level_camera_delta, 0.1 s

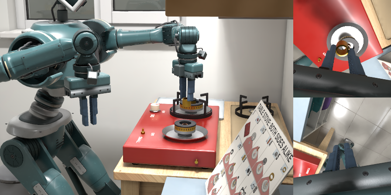R -155 365 1128, 1 100 0, -87 0 -49, 12. L 133 396 1482, -1 100 2, 56 2 -83, 28. Base. Camera 602, 0 26 97, 100 1 0

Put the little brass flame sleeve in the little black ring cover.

R500500500 L504526476499500499495 B500500500
